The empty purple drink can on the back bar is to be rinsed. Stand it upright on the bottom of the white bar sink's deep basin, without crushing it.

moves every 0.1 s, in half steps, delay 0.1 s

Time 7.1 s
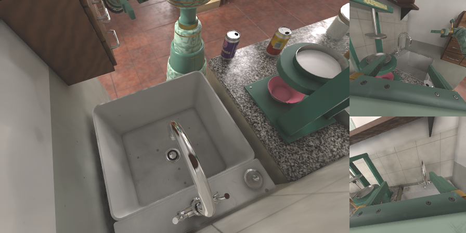C562 R488550344548511413412505452110e431592437 L602562401436511424425511565110e629580511

hold
R508504508503498503500
R520512519508496508500
R534522532512494512500
R547532542517492516500e510500491 L499498502
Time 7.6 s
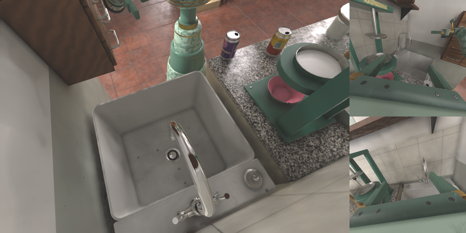C562 R492553347549519415413503450110e431591436 L602562401436511424425511565110e629580511

R557540551520488519500e517500486
R563546556523486523500e520498478
R566548559525486524500e526496474
R565548561525486524500e535498474
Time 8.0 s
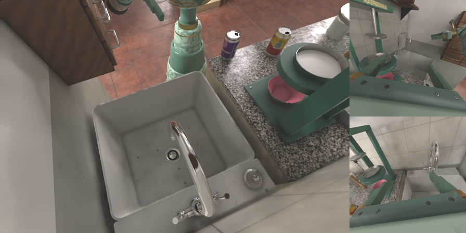C562 R506563359552540425418498442110e436591432 L602562401436511424425511565110e629580511

R563552562526486524500e543500475
R563554562526486524500e551502478
R563554562525488524500e557504483
R563556562524488526500e562504488
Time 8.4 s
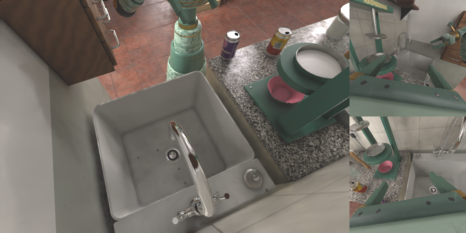C562 R518573371550560438424496435110e444592429 L602562401436511424425511565110e629580511

R563556562524486526500e567504492
R563556562525486524500e570506500
R561560561525486524500e569506506
R560560563525486524500e569504512
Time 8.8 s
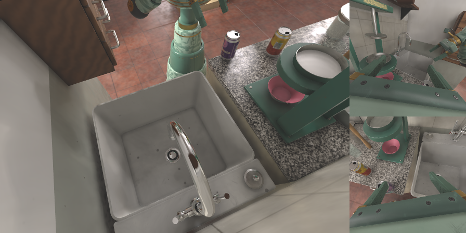C562 R534588387541580457433495426110e462593428 L602562401436511424425511565110e629580511

R560560563525488524500e567502516
R560560563525488524500e566500518
R553556558524488521500e560498517
R546550550521488518500e549498517
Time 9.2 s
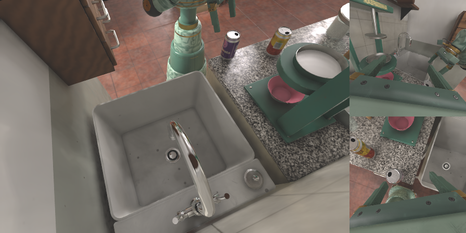C562 R547601400529593476441497419110e476594432 L602562401436511424425511565110e629580511

R535538539516492513500
R525526528511494509500
R514516517507496505500
hold
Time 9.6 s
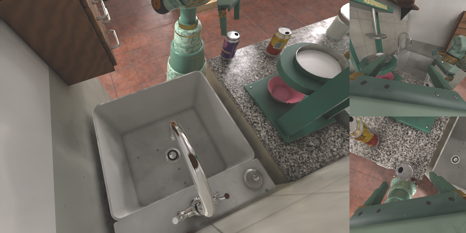C562 R552607407522597486445500416110e482593433 L602562401436511424425511565110e629580511

R500500500500500500500
R498498499
hold
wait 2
R505512498
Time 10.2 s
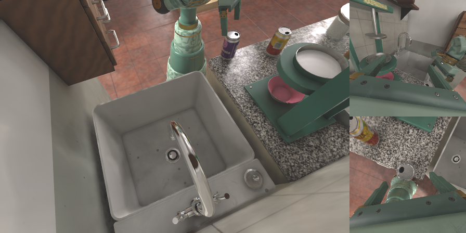C562 R553608407522597486445500416110e482593433 L602562401436511424425511565110e629580511

R511526496
R514540493
R517546490498500499485
R517546490
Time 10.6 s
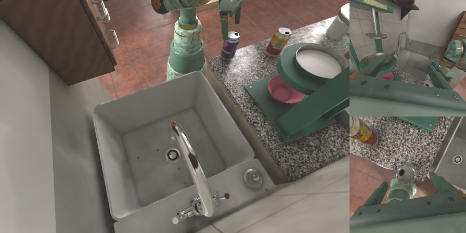C562 R555615406521597486445500416110e481593432 L602562401436511424425511565110e629580511

R517540492500500500480
R513530495
R508522497
R503512499
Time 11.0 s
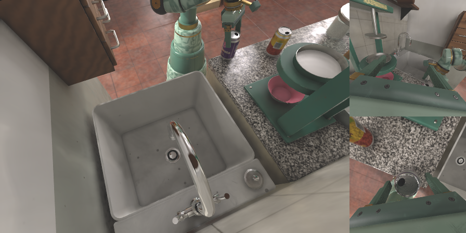C562 R559623404521597486445500416090e481592431 L602562401436511424425511565110e629580511

hold
hold
R500498500501500498474
hold
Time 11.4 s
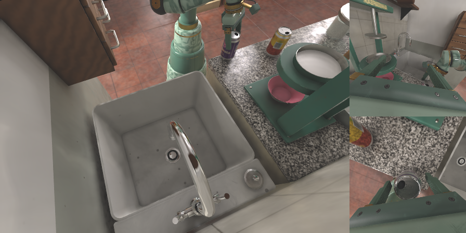C562 R559624404521597486445500416087e481592431 L602562401436511424425511565110e629580511

hold
R499500502500500500497
hold
hold
R500500500500500500490
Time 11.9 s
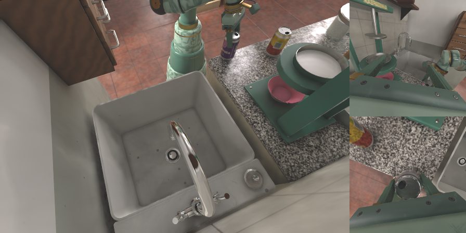C562 R559624404522597486445500416064e481592431 L602562401436511424425511565110e629580511

R498500499500500500490
hold
hold
R500500500498500499503
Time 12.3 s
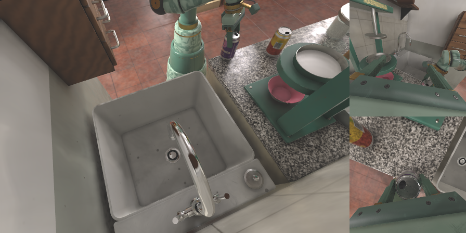C562 R559624404522597486445500416060e480592431 L602562401436511424425511565110e629580511

hold
hold
R500500500500500500497
hold
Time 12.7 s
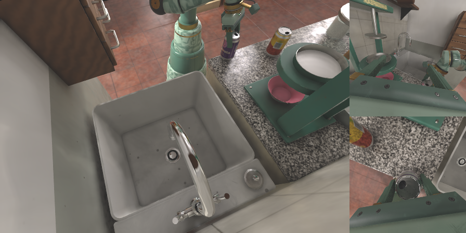C562 R559624404522596485445500416064e480592431 L602562401436511424425511565110e629580511

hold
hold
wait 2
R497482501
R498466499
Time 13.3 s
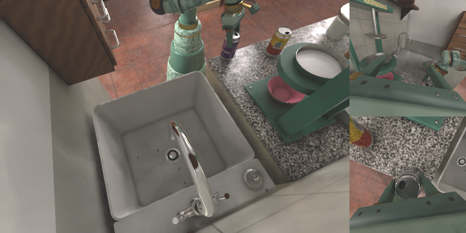C562 R559623404522596486445500416062e480592431 L602562401436511424425511565110e629580511

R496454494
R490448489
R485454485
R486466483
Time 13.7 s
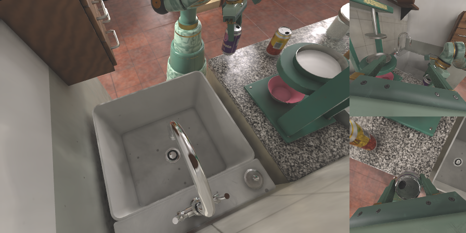C562 R557612401522596486445500416063e482590429 L602562401436511424425511565110e629580511

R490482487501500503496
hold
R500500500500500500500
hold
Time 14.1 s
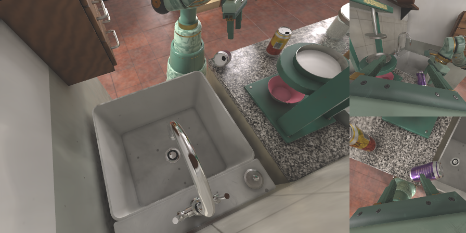C562 R556610400522597486445500416059e483589428 L602562401436511424425511565110e629580511

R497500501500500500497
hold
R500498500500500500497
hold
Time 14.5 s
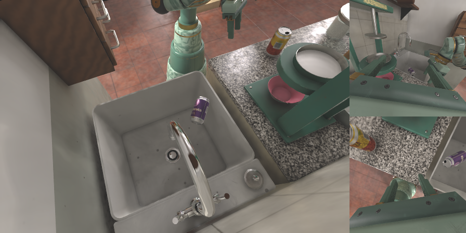C562 R556610400522597486445500416053e482589428 L602562401436511424425511565110e629580511

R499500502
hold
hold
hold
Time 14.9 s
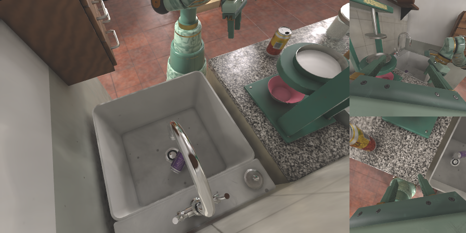C562 R556610400522597486445500416053e482590428 L602562401436511424425511565110e629580511

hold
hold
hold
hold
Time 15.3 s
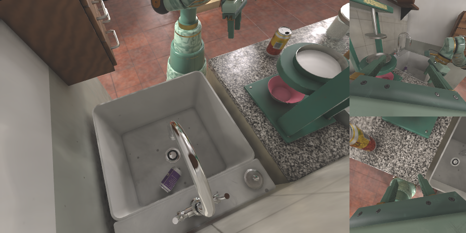C562 R556610400522597486445500416053e482590428 L602562401436511424425511565110e629580511

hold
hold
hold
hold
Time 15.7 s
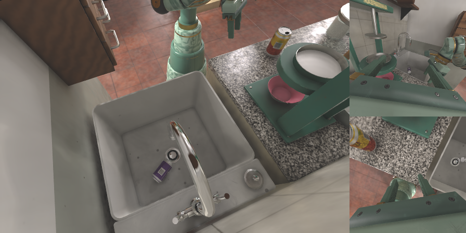C562 R556610400522597486445500416053e482590428 L602562401436511424425511565110e629580511

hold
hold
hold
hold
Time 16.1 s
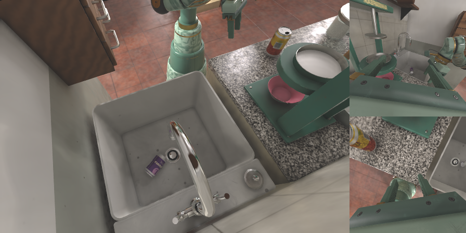C562 R556610400522597486445500416053e482590428 L602562401436511424425511565110e629580511

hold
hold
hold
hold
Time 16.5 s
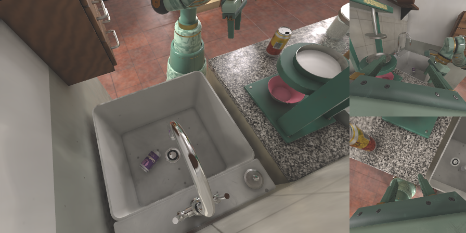C562 R556610400522597486445500416053e482590428 L602562401436511424425511565110e629580511

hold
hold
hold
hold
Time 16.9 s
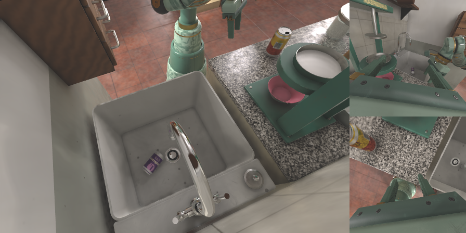C562 R556610400522597486445500416053e482590428 L602562401436511424425511565110e629580511

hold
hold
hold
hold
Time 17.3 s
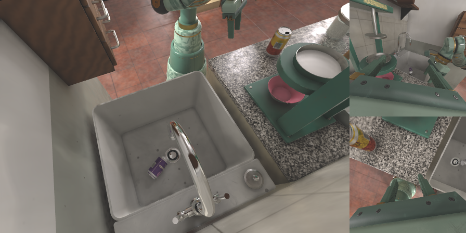C562 R556610400522597486445500416053e482590428 L602562401436511424425511565110e629580511

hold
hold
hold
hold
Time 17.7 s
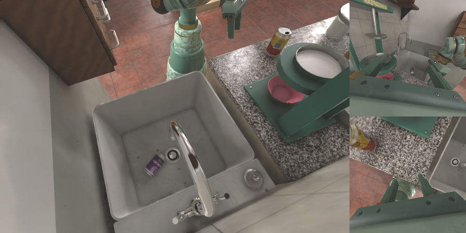C562 R556610400522597486445500416053e482590428 L602562401436511424425511565110e629580511

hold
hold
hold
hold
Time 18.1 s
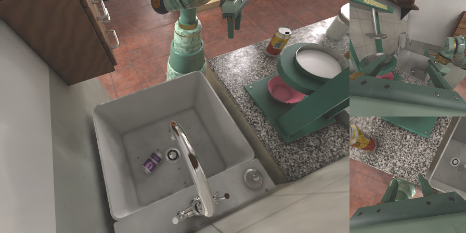C562 R556610400522597486445500416053e482590428 L602562401436511424425511565110e629580511

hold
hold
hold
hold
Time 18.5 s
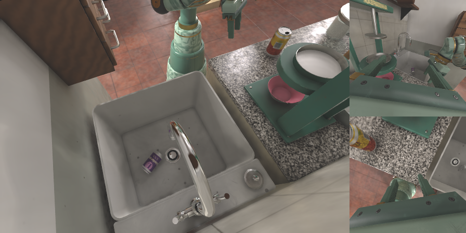C562 R556610400522597486445500416053e482590428 L602562401436511424425511565110e629580511

R498498495
R496492479498506499500
R490484457494512498500e502492490
R484474432491518496500e502490486
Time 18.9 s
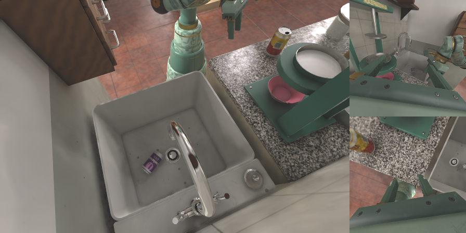C562 R555608395522596483442499419053e482589426 L602562401436511424425511565110e629580511

R476464409489526495500e503484477
R465454389487532494500e504478471
R452444370485536494500e501474468
R433434358483542493500e501470463
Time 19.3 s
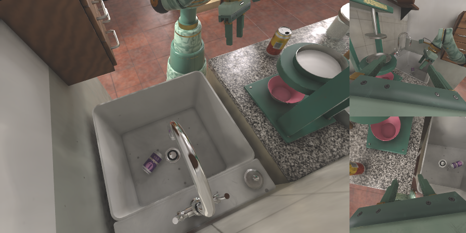C562 R549600375521594472427496432053e483586422 L602562401436511424425511565110e629580511

R415424350482548490500e500466461
R393416349483552488500e497460457
R374410354485556489500e496454455
R356410364486558487500e496450455
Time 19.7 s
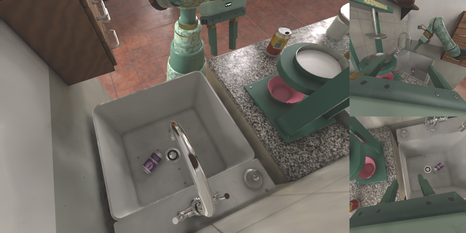C562 R529584342514588455407496463053e483578413 L602562401436511424425511565110e629580511

R341416379488558486500e492448457
R331424397492558483500e490444458
R329436417496556483500e489442460
R333452439502554481500e490440463
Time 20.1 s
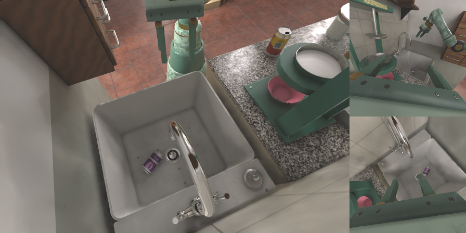C562 R489565315501585447401508510053e481562401 L602562401436511424425511565110e629580511

R344470459505550478500e488440467
R361486475508544477500e488440473
R381500488510538476500e486440477
R406510496512530477500e487440479
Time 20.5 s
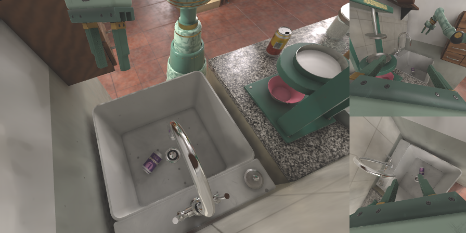C562 R459561308501588453413524543053e478548394 L602562401436511424425511565110e629580511

R432518501515522476500e487442484
R461524505515516476500e489444484
R482522505515510476500e491448492
R502518505512504477500e489452491
